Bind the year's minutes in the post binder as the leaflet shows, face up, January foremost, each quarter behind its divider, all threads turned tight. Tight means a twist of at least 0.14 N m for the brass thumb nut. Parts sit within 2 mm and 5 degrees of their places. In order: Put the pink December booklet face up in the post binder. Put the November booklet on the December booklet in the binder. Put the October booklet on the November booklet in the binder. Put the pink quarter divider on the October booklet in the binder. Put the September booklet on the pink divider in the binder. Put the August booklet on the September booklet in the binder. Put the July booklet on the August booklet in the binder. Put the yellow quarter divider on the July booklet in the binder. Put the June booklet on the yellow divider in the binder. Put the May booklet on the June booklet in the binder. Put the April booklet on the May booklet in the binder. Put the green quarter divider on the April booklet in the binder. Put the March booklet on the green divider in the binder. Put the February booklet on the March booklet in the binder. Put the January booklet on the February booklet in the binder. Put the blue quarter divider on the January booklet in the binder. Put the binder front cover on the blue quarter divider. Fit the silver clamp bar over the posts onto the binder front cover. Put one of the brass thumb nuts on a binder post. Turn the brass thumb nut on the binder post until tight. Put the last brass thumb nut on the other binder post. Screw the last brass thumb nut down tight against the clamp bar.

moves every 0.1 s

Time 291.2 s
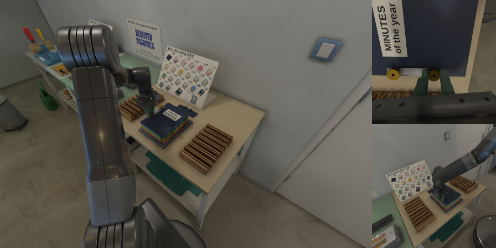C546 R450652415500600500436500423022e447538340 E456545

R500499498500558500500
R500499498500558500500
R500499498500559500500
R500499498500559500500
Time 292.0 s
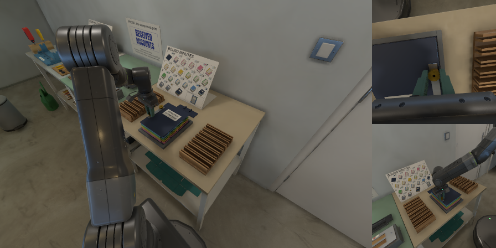C546 R451652415501600501433500574022e447538340 E456545

R500499498500559501500
R499499499500559501500
R499499499500558500500
R499499499501558500500
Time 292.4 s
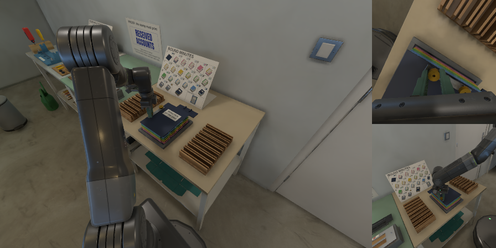C546 R451652415500600500513500599022e446538340 E456545

R499499499501559501500
R500499499501559501500
R500499499501555500510
R500499499500539500509
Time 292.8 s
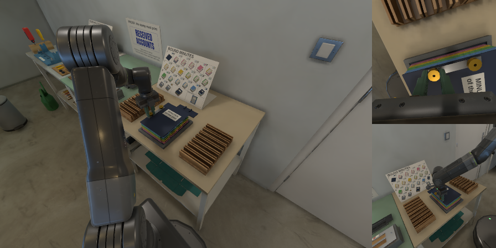C546 R451652415500600500583500556022e447538340 E456545

R500499499500522500500
R500499499501509500500
hold
hold
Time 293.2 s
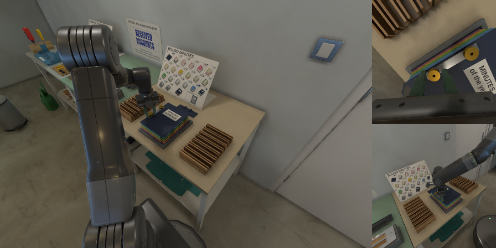C546 R451652415500600501592500538031e447538340 E456545

hold
R500499499500500500500
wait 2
R500499499500485500500
R500499499500469500500
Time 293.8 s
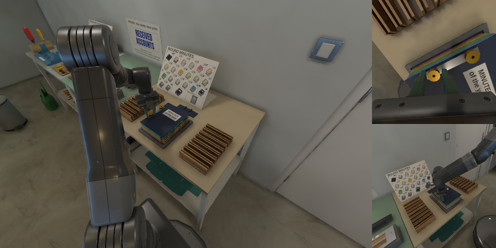C546 R451652415500600500589500546031e447538340 E456545

R500499499500457500500
R500499499500449500500
R500499498500446500500
R500499498500445500500
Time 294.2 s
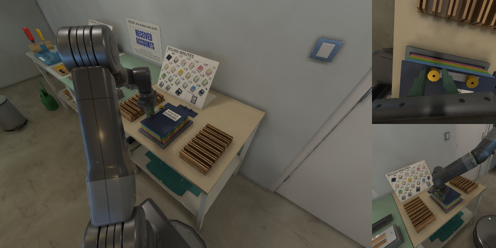C546 R451652415500600500529500596031e447538340 E456545

R500499499500445500500
R500499499500445500500
R500499499500445500500
R500499499500445500500
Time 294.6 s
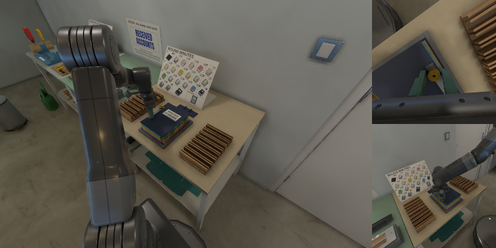C546 R451652415500600500450500587031e447538340 E456545

R500499499500445500500
R500499498500445500500
R500499498501445500500
R500499499501445500500
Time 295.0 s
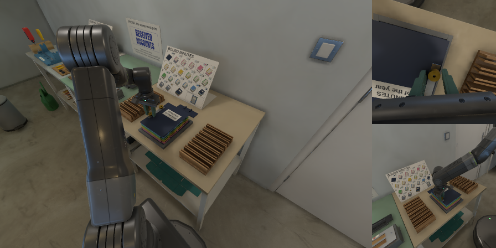C546 R451652415500600501403499524031e447538340 E456545

R500499499500445499500
R500499499500445499500
R499499499500445500500
R500499499500445500500
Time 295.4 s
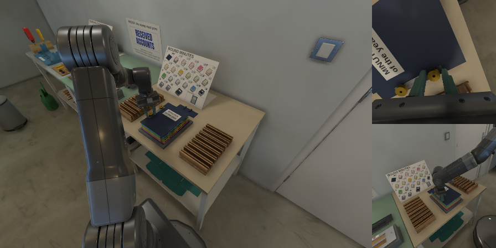C546 R450652415500600500416500446031e447538340 E456545

R500499499500445499500
R500499499500448499469
R500499498500463500500
R500499498500479500500
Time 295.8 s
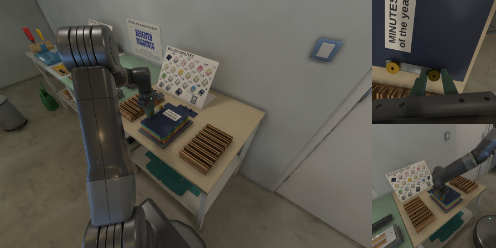C546 R451652415500600500464500407023e447538340 E456545

hold
R500499499500498500500
hold
hold
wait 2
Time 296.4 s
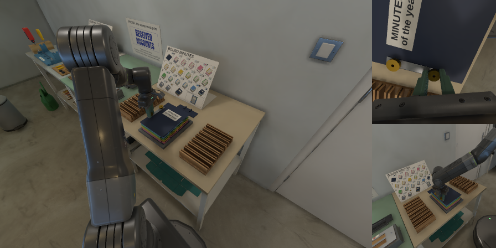C546 R451652415500600500469500405022e447538340 E456545

R500499499501514500500
R500499499501530500500
R500499499500542500500
R500499499500549500500
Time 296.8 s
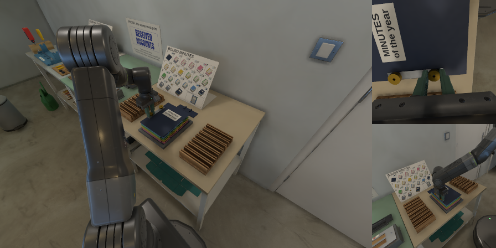C546 R451652415500600500429500429022e447538340 E456545

R500499499501553500500
R500499499501554500500
R500499499500554501500
R500499499500554501500
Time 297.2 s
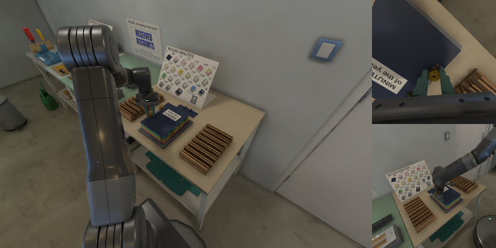C546 R451652415500600500400500501022e447538340 E456545

R500499499500553500500
R500499499501553500500
R500499499501554500500
R500499499500554500500
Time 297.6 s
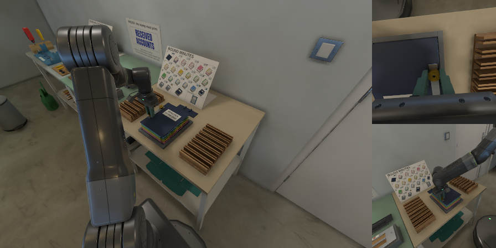C546 R451652415500600500423500564022e447538340 E456545

R500499499500553501500
R500499499501552500500
R500499499501547500500
R500499499501541500500
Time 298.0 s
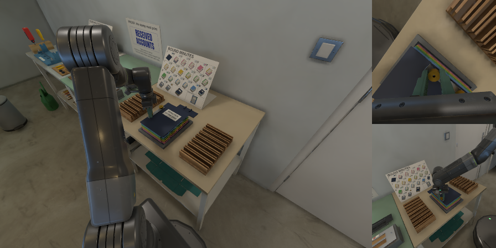C546 R450652415500600500494500600022e447538340 E456545

R500499499500534500500
R500499499501529500500
R500499499501524500500
R500499499500520500500
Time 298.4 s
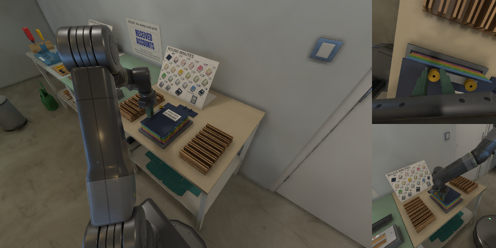C546 R450652415500600500532500595023e447538340 E456545

R500499499500517500500
R500499499500513500500
R500499499501508500500
hold
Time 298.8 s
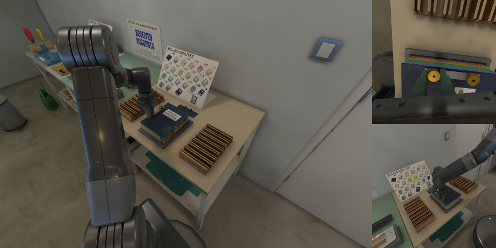C546 R450652415500600501546499589024e447538340 E456545

hold
R500499499500501500513
hold
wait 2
R500498498500501500514
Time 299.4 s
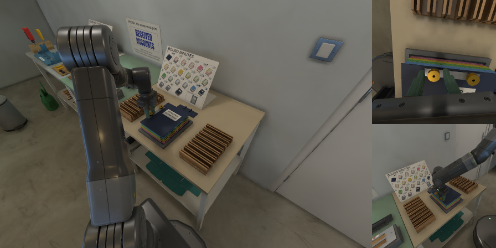C546 R450652415500600500546500589037e447538340 E456545

R500494498
R500488498
R500476498
R501464496
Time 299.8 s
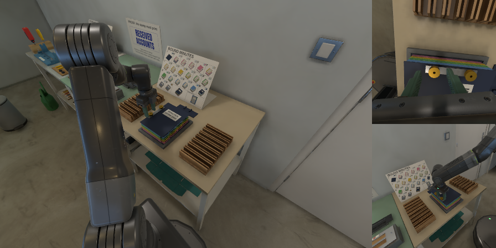C546 R450647414500600500547500588051e447536338 E456545

R502455487
R503453476
R503454466
R504459461
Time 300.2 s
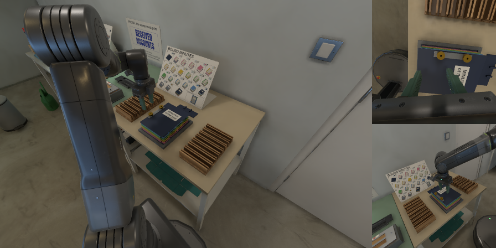C546 R452628406500600501547499588051e449525324 E456545

R504471460
R504483463
R503493473
R502497483
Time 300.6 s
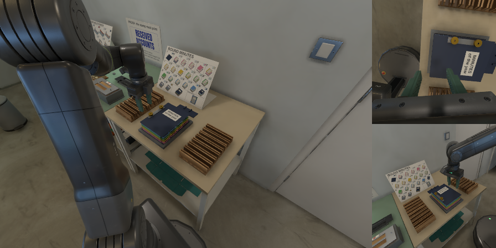C546 R453619392500600501547499588051e451518309 E456545

R501500492
hold
hold
hold
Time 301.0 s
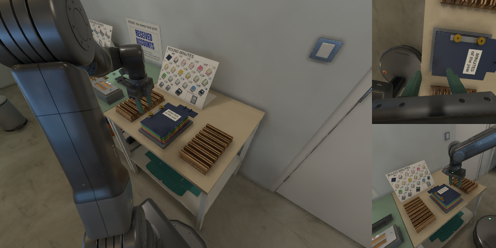C546 R454619390500600500547500588051e452517308 E456545

hold
hold
hold
hold
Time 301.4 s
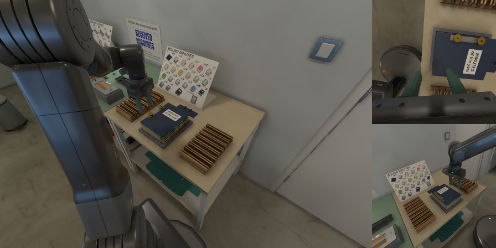C546 R454620390500600500547500588051e452517308 E456545

hold
hold
hold
hold
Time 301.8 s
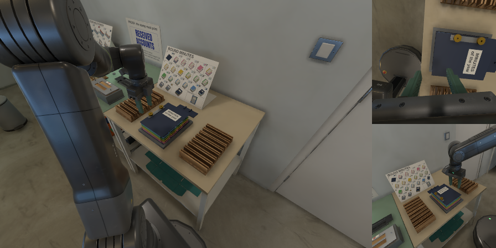C546 R454620390500600500547500588051e452517308 E456545

hold
hold
hold
hold
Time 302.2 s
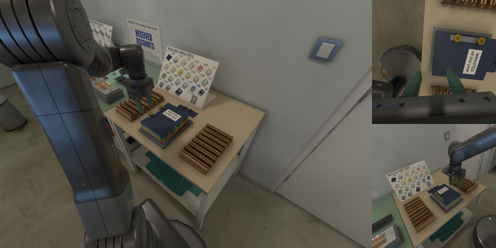C546 R454620390500600500547500588051e452517308 E456545

done
